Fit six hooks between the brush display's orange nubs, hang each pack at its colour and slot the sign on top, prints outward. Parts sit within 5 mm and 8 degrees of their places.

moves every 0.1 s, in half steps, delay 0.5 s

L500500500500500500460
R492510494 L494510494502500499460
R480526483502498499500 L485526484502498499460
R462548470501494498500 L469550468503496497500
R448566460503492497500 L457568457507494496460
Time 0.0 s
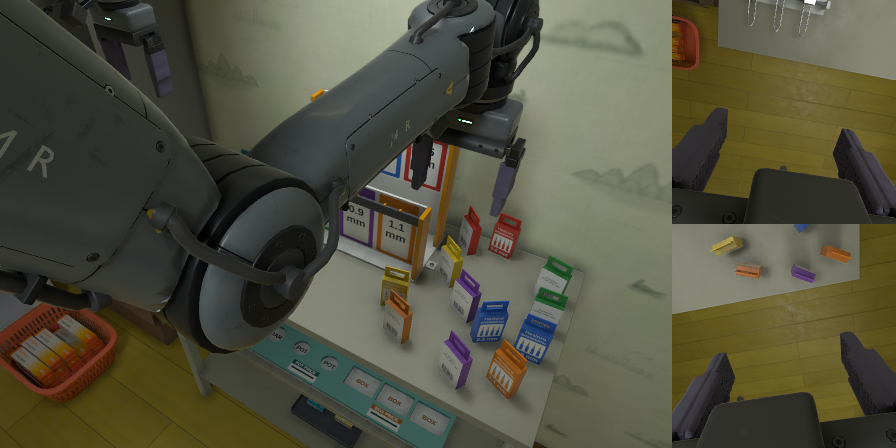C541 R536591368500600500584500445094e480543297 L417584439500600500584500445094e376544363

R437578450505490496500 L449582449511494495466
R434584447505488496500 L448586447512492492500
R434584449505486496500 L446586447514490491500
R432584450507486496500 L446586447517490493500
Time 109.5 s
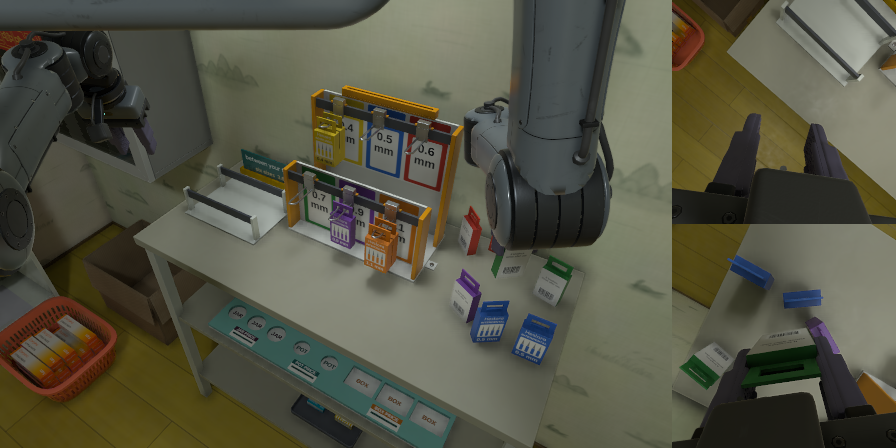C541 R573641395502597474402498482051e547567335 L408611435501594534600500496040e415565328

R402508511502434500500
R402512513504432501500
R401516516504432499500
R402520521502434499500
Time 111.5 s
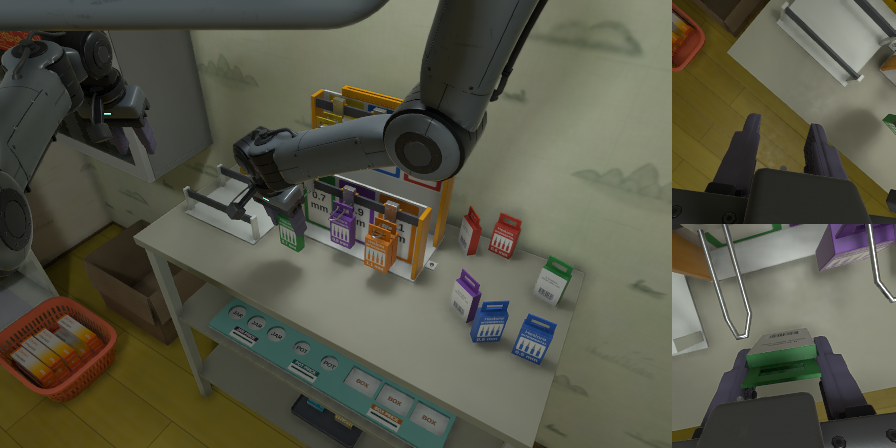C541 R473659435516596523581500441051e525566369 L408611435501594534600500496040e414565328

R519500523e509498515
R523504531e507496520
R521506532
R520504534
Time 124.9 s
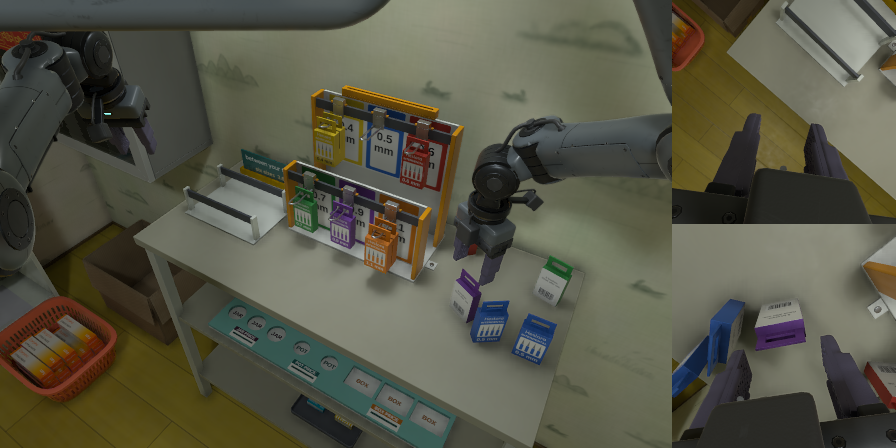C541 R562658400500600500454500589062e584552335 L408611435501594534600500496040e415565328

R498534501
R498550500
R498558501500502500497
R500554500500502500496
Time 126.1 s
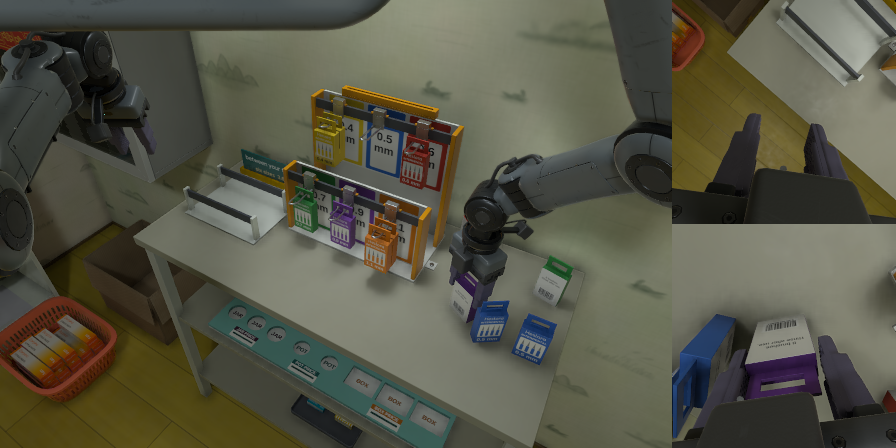C541 R562675400500600500454500589055e578556341 L408611435501594534600500496040e415565328

R500496500
R496480501500506500500
R485462502498516501500
R464448505494534500500e476510473
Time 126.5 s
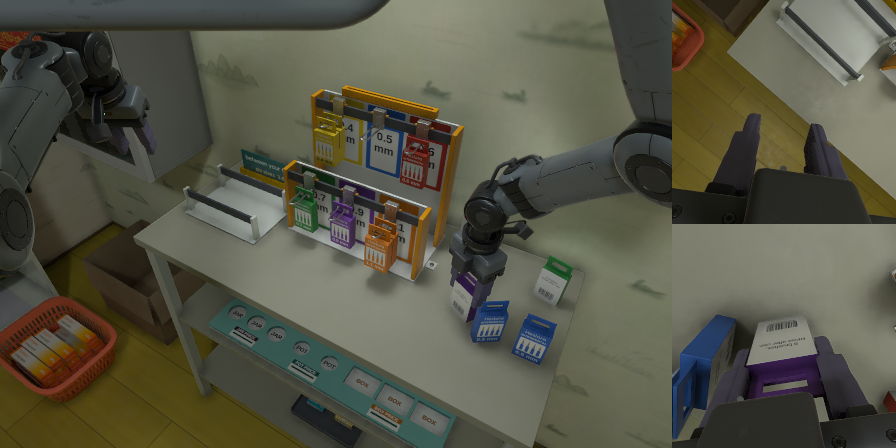C541 R562675400500600500454500589051e578556341 L408611435501594534600500496040e415565328

R442440510492554500500
R430448507492566500500
R429456505494570499500
R427464502495572497500
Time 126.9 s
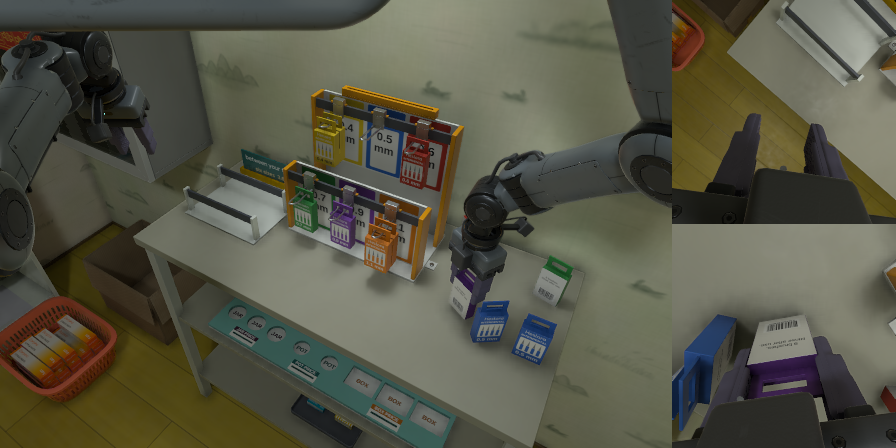C541 R561671400500600500457500590051e579556340 L408611435501594534600500496040e415565328

R426474500495574497500
R428480500497574495500
R430486499497574495500
R430490499497574495500
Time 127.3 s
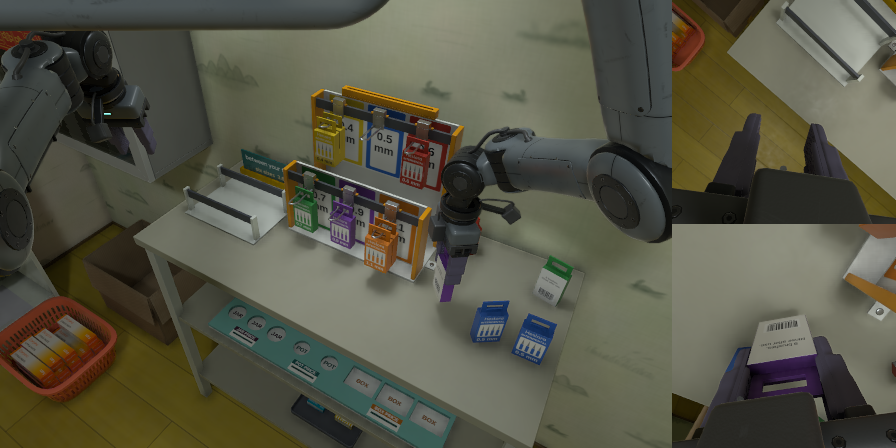C541 R548659402498600495498505600051e570560334 L408611435501594534600500496040e415565328

R428494498497574495500
R430500501500574494500
R430506507500572494500
R433512514500572494500
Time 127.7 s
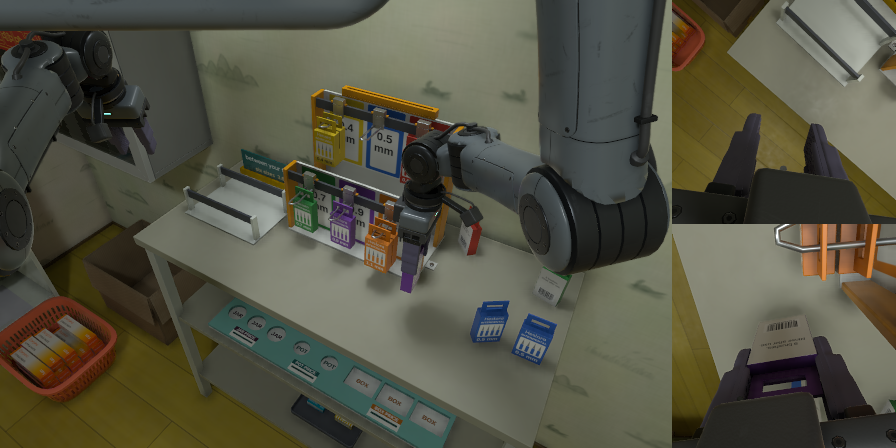C541 R532654402498600493553507585051e552564328 L408611435501594534600500496040e415565328

R432514524501574494500
R437516538503574495500
R442518551503572495500
R448516567505566495500
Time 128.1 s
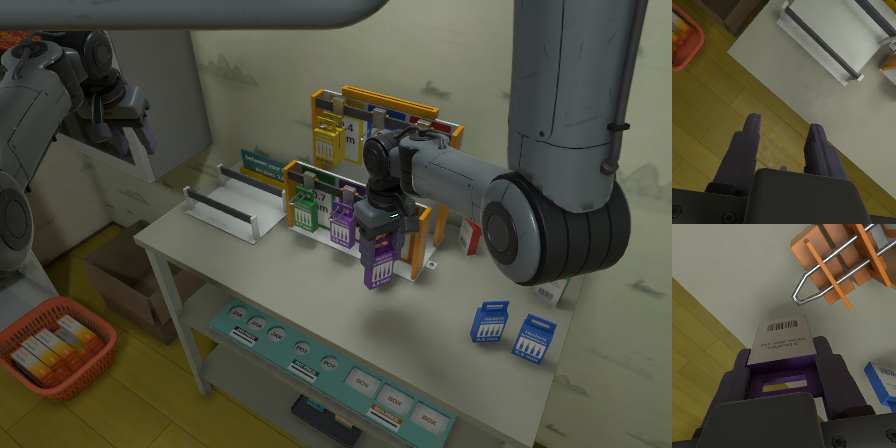C541 R516653402498600493591505542051e543565326 L408611435501594534600500496040e415565328

R457512574507560496500
R469508564507546498500
R480504548504528499500
R490502524502514499500
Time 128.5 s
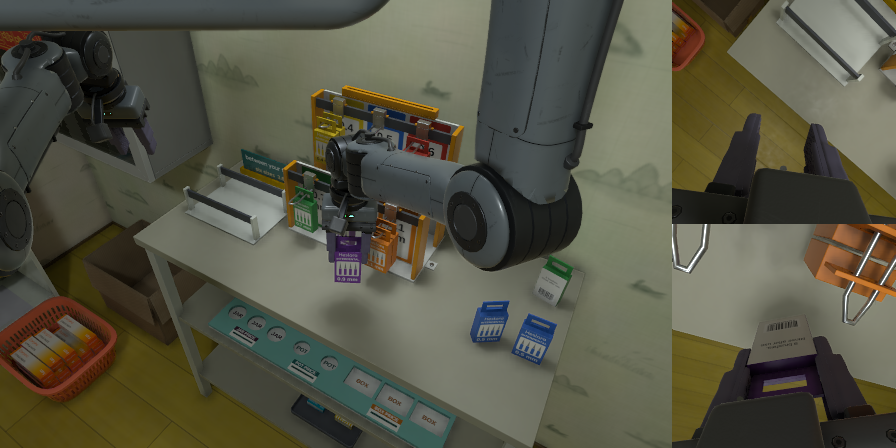C541 R502657408498600495599501486051e537567333 L408611435501594534600500496040e415565328

hold
hold
R502500500
hold
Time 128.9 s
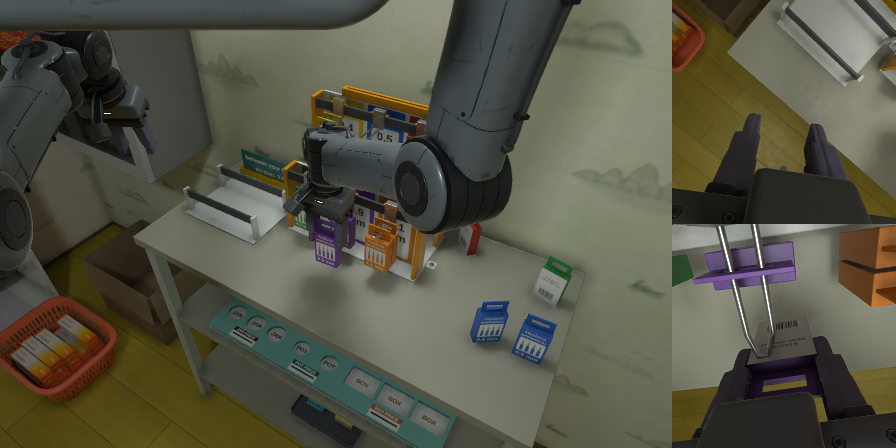C541 R493659423500600499585500448051e526568346 L408611435501594534600500496040e414565328

hold
R508502510
R515502522
R519504530
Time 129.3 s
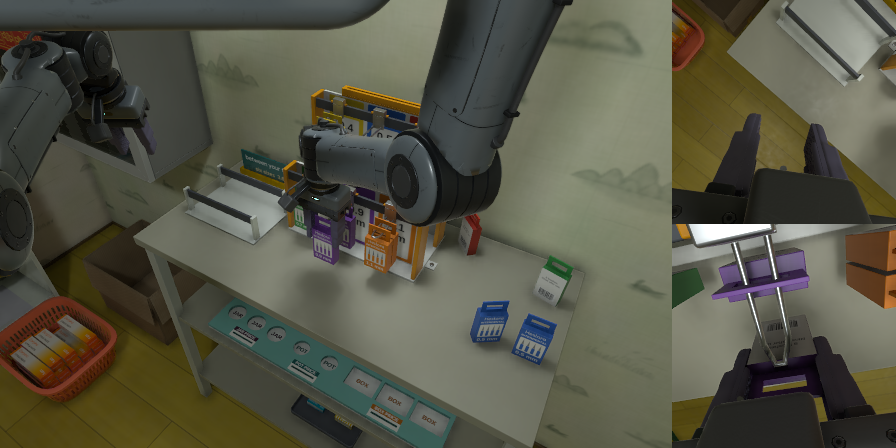C541 R492659425500600500583500445051e524568349 L408611435501594534600500496040e415565328

R519506530
R516506525
R512504519
R506504510
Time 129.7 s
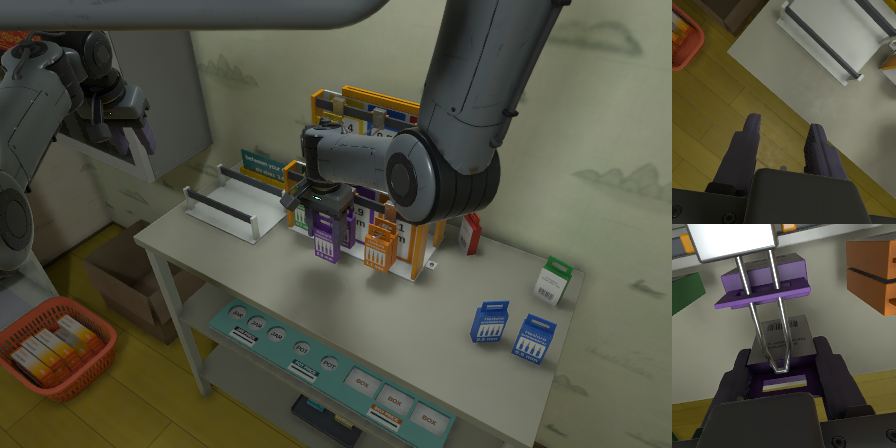C541 R493660426500600500583500445051e524568350 L408611435501594534600500496040e415565328

hold
R500502500
hold
hold
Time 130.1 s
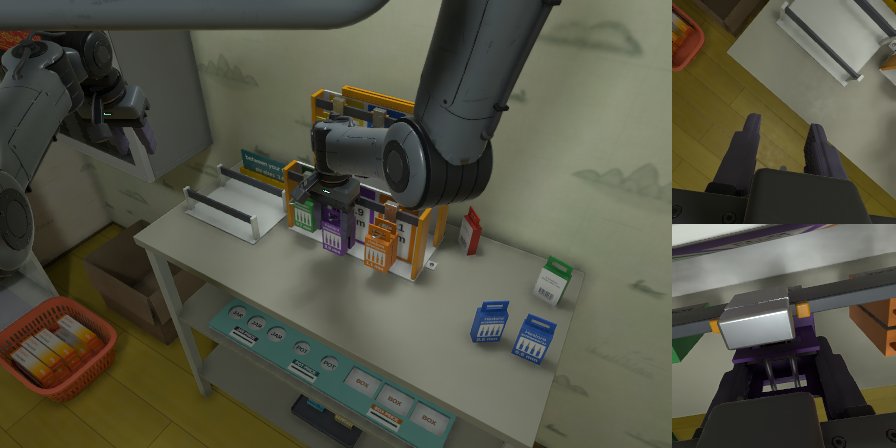C541 R497661432500600500583500445051e524568355 L408611435501594534600500496040e415565328

hold
hold
R500500498500500500517
hold
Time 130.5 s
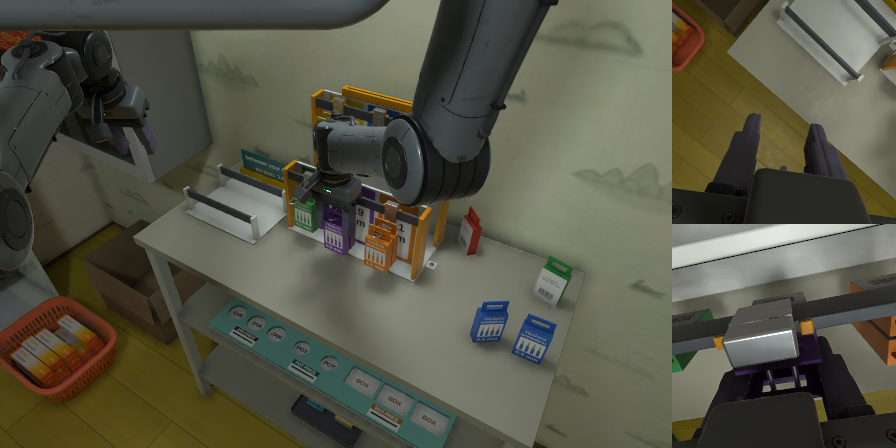C541 R498661433500600500583500445051e524568356 L408611435501594534600500496040e415565328

R500500500
hold
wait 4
R490486483
R480474464500500500497
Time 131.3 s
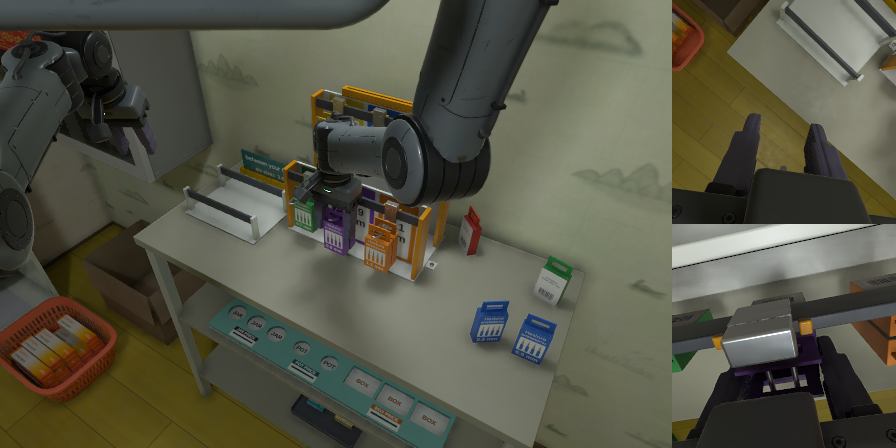C541 R498661433500600500583500445064e524568356 L408611435501594534600500496040e415565328

R484470442
R500470426500500502500
R534480414502500500500
R566490409504500499497
R591496416507498498500
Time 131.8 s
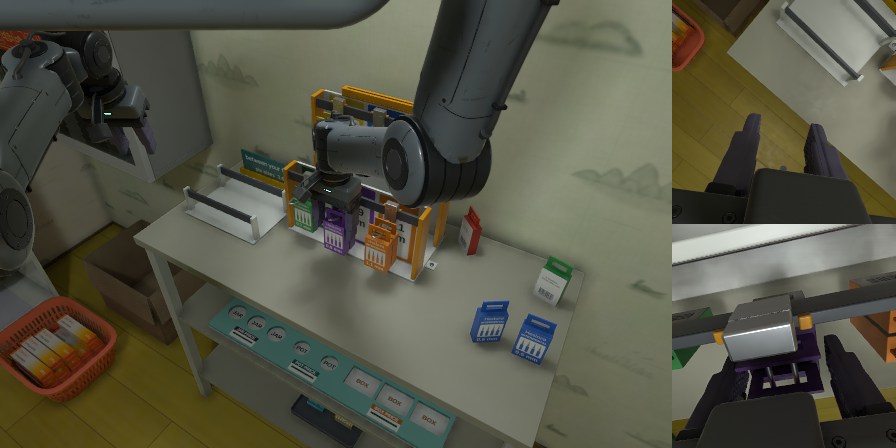C541 R497660432500600500583500445068e524568354 L408611436501594534600500496040e415565328

R602500429510498494500
R610504441514498493500
R614506448515500491500
R618506449515500489500
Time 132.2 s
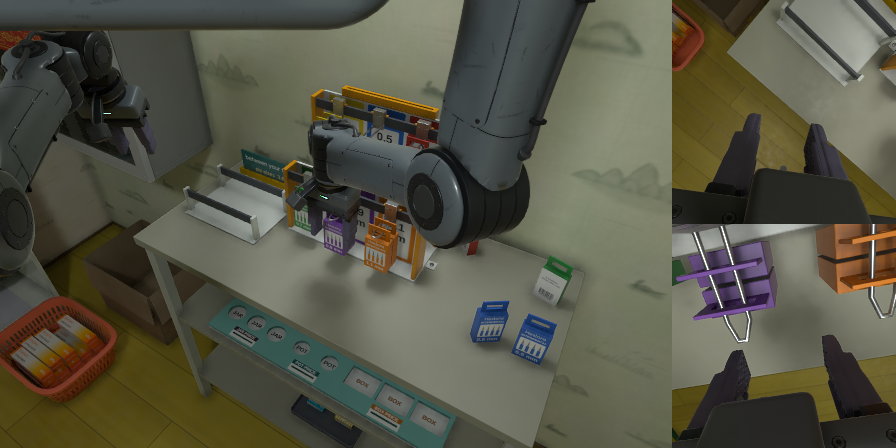C541 R498654416500600501583501445065e530568338 L408611435501594534600500496040e415565328

R617506453517498490500e541460436
R617506453515498489500e545458445
R617506453515500489500
R615508453515498489500
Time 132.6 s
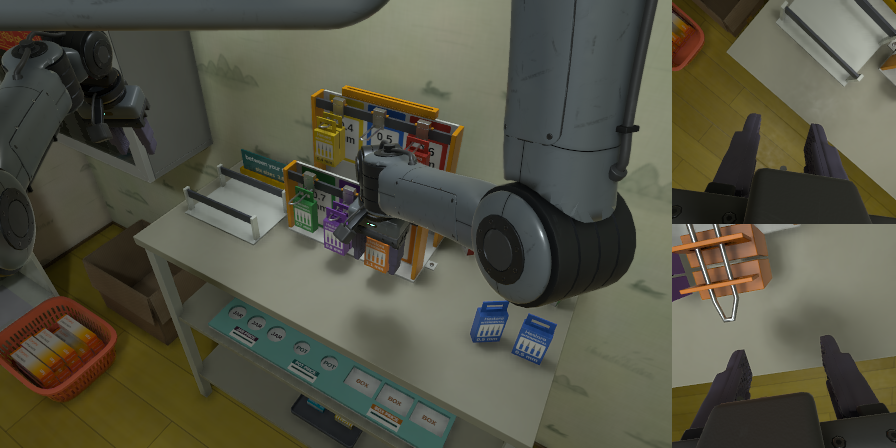C541 R520654400503600509584502446062e540562316 L408611435502594534600500496040e415565328

R614508448515498489500
R612506448513500489500
R603506452511500490500
R580506460508500494500
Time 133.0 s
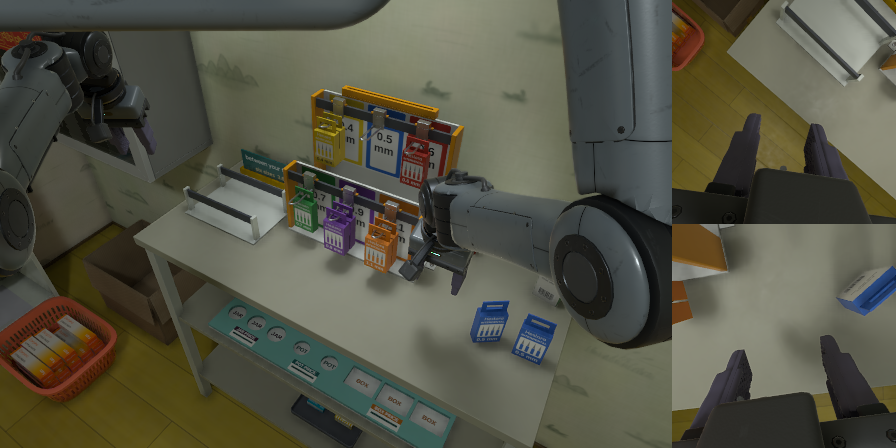C541 R546655389511597520585502447062e549553302 L408611435502594534600500496040e415565328

R557504471505500497500
R528502486502500499500
hold
hold
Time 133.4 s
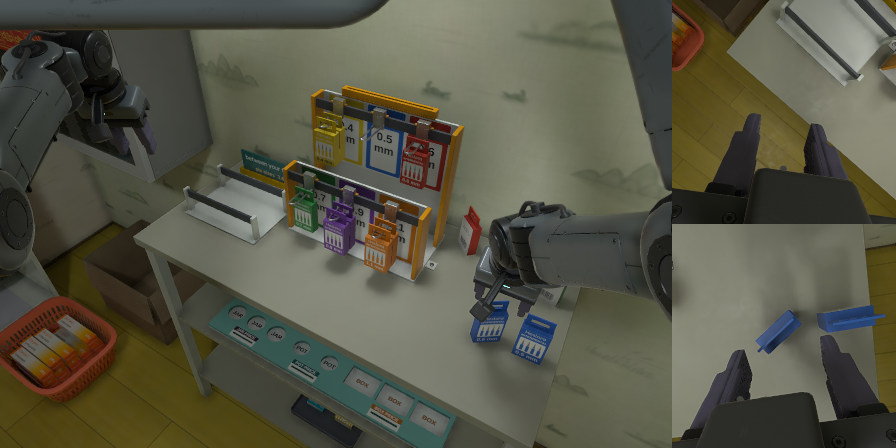C541 R571656378518593531585501448062e556545293 L408611435501594534600500496040e415565328

hold
R500518500
R501540502e500522523
R502556507500502500500e499532535
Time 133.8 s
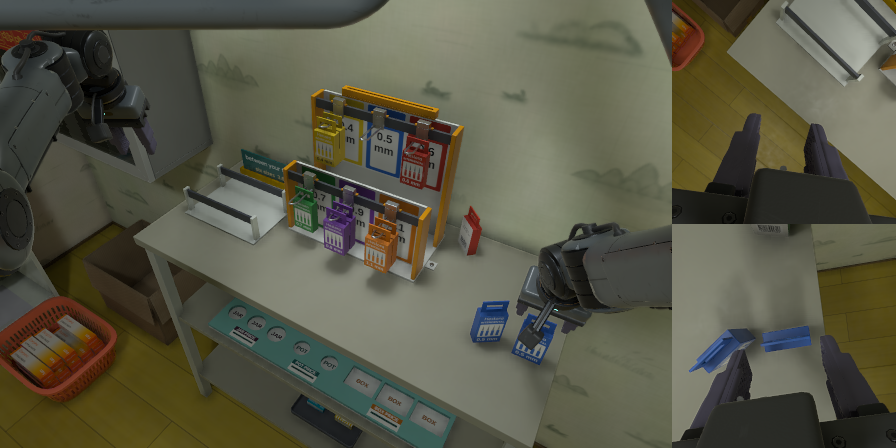C541 R585657371521591535585501448062e561541291 L408611435501594534600500496040e415565328

R504564507500502500497
R504558507
R503542505500500500496
R501522502
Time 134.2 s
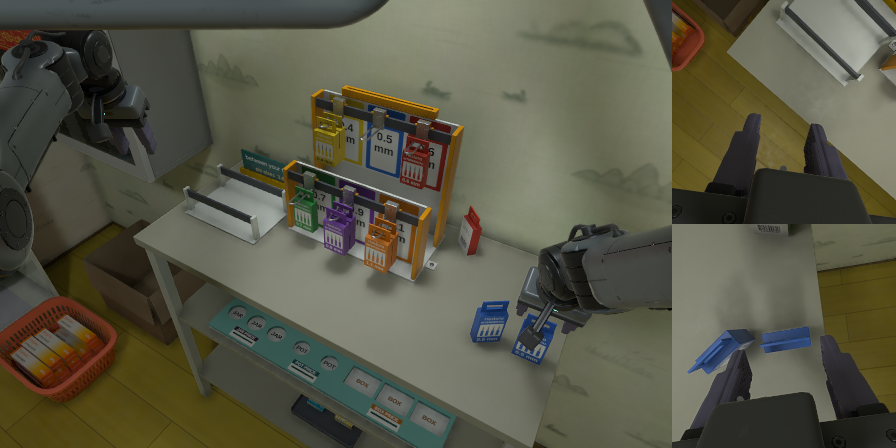C541 R585659371521591535585500448062e560542292 L408611435501594534600500496040e415565328

hold
R498500500498500500497
hold
R500500500500500500497
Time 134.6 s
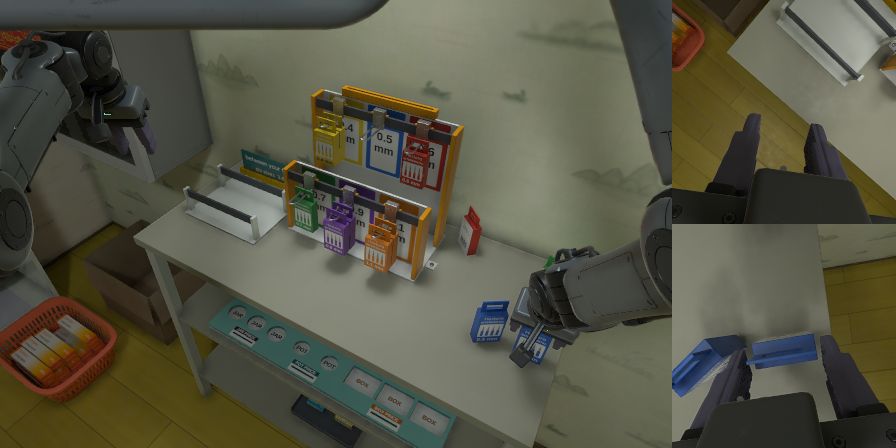C541 R585672373521591535585501447062e560550301 L408611435501594534600500496040e415565328

hold
R500500498500500500497
hold
R500500500
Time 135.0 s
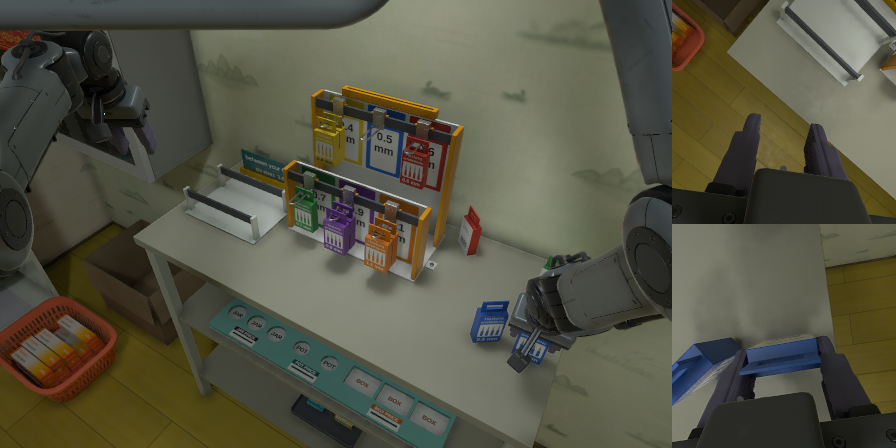C541 R586675373521591534585500447055e559551303 L408611435501594534600500496040e415565328

hold
hold
R500476500498500500500
R502446500496500501500
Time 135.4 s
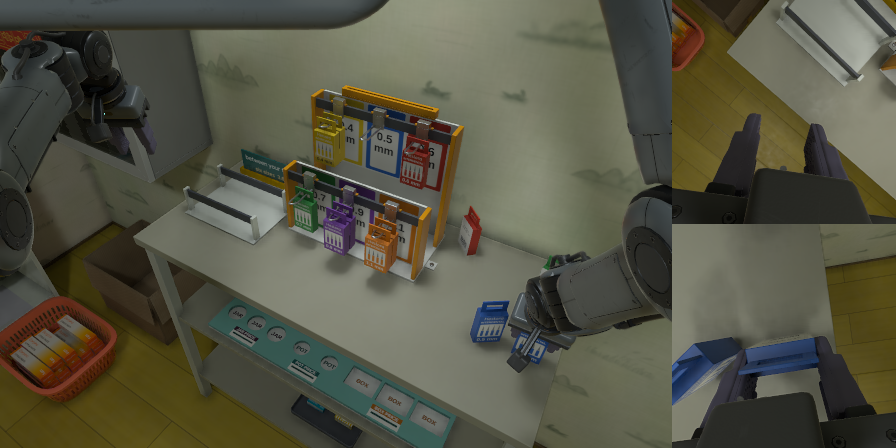C541 R586675373521591535585500447051e559551303 L408611435501594534600500496040e415565328

R503416505491500502500
R502394515489500503500
R487388534489500503500
R469394550489500503500e515482489
R449410565491500504500e506506508
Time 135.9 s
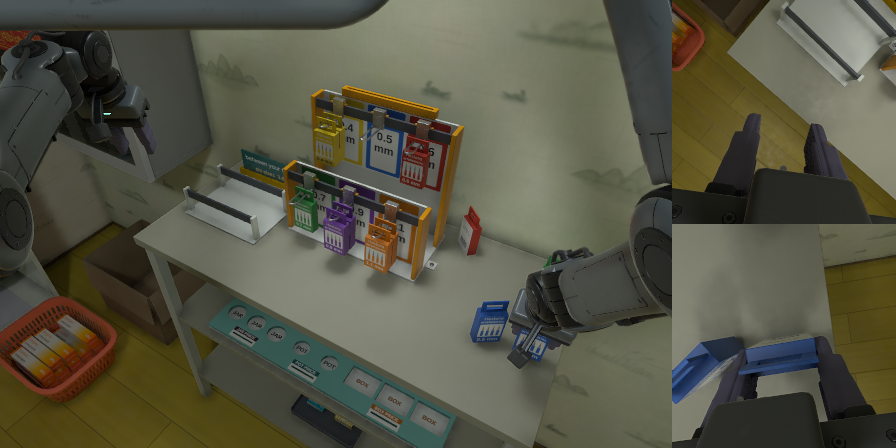C541 R585671373521592533585499447051e559550302 L408611435501594534600500496040e415565328

R434424574493502502500
R421440577496502501500
R412452579496500501500
R408460580
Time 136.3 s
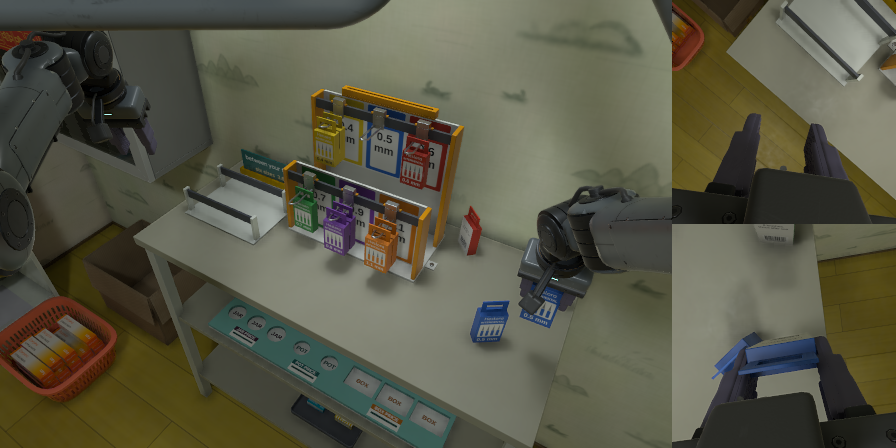C541 R584648378519595526585497447051e563541293 L408611435501594534600500496040e415565328

R405466581500502500500
R403472581502502500500
R403478581
R403484581504500499500
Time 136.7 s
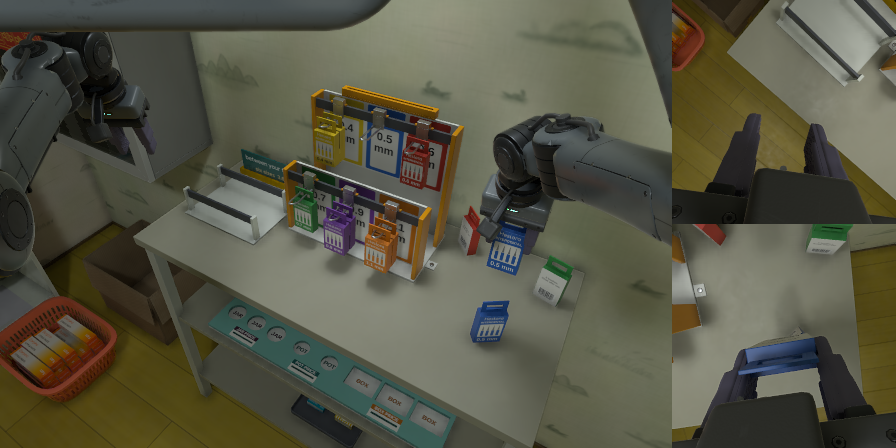C541 R568632394518596521585496447051e562546297 L408611435501594534600500496040e415565328

R403488583507500498500
R405494583509500498500
R402502587508500500500
R408512588511500499500
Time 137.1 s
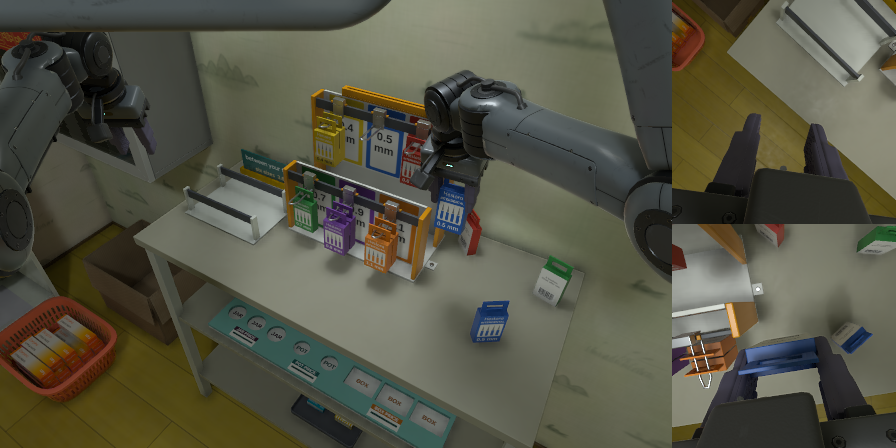C541 R547625412518596521584496446051e567555314 L408611435501594534600500496040e415565328

R418520587513500497500
R443522570511500499500
R463520548506500500500
R482512522504500501500
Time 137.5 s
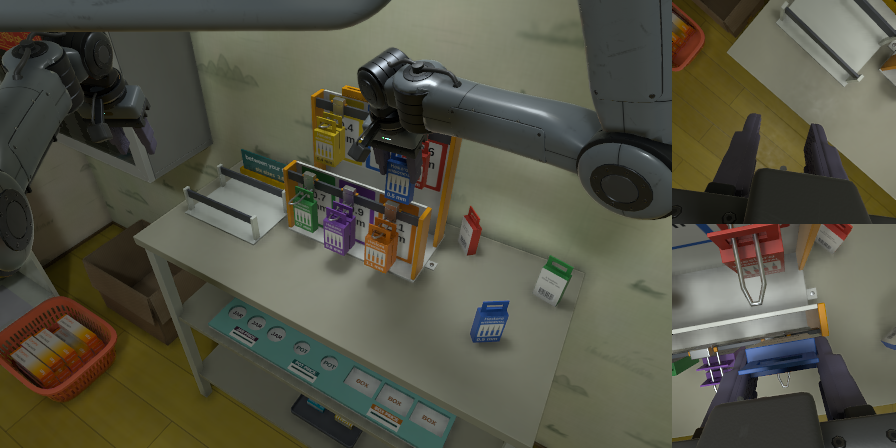C541 R526623431521594526584497445051e571560343 L408611435501594534600500496040e415565328

R496502507
R500500500
hold
hold
